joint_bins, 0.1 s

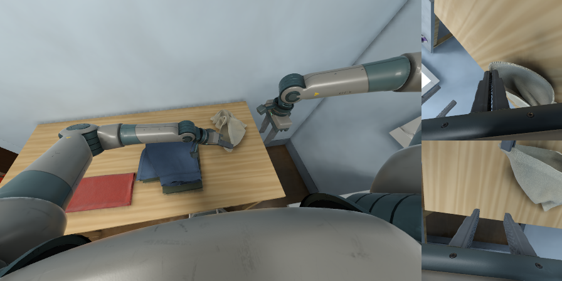R joints 103 60 -123 129 -98 69 -21, 451 -316 982, 0 1 -100, 100 1 0, 50. L joints 62 21 -96 108 60 -33 60, 466 -163 903, 0 -76 -65, 49 56 -66, 3. Torso joints 813. Base. Head -9 57. Camera 124 -12 1524, 53 -8 -84, -15 -99 0

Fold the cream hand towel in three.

128 128 128 128 128 128 128 100 124 129 131 133 122 123 138 12 128 128 128 128 128 128
